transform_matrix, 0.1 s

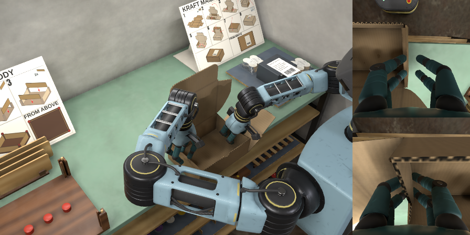R 475 -79 827, 28 1 -96, -2 100 0, 0, tips 18 -6 130, 19 7 130, -19 4 131, -19 -8 130. L 469 151 901, 0 0 -100, -2 100 0, 18, tips 19 17 131, 19 -17 131, -19 -17 131, -19 17 131. Base. Camera -136 660 1808, 57 -46 -69, -63 -78 0
right matrix: -0.961 -0.017 0.276 0.475 -0.016 1.000 0.008 -0.079 -0.276 0.004 -0.961 0.827; gripper: 0.000; thumb: 0.018 -0.006 0.130; index: 0.019 0.007 0.130; middle: -0.019 0.004 0.131; ring: -0.019 -0.008 0.130
left matrix: -1.000 -0.018 -0.002 0.469 -0.018 1.000 0.003 0.151 0.002 0.003 -1.000 0.901; gripper: 0.018; thumb: 0.019 0.017 0.131; index: 0.019 -0.017 0.131; middle: -0.019 -0.017 0.131; ring: -0.019 0.017 0.131
base: 0.000 0.000 0.000

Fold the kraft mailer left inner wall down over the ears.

right matrix: -0.961 -0.017 0.275 0.475 -0.015 1.000 0.008 -0.079 -0.275 0.003 -0.961 0.826; thumb: 0.019 0.018 0.115; index: 0.019 -0.031 0.101; middle: -0.019 -0.036 0.094; ring: -0.019 0.033 0.094
left matrix: -1.000 -0.018 -0.003 0.469 -0.018 1.000 0.004 0.152 0.003 0.004 -1.000 0.899; middle: -0.019 -0.016 0.131
base: 0.000 0.000 0.001
